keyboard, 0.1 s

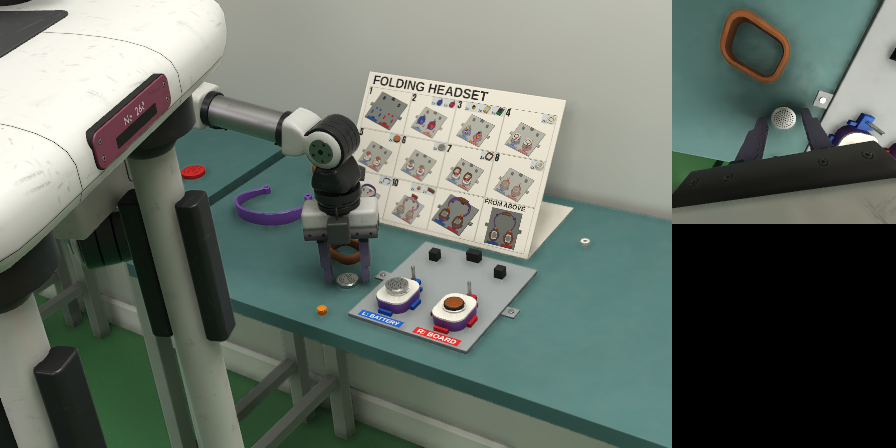R -66 791 1235, 0 100 -1, 100 0 -10, 47. Base. Camera 1546, -5 49 87, 99 10 0

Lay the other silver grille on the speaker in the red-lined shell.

-
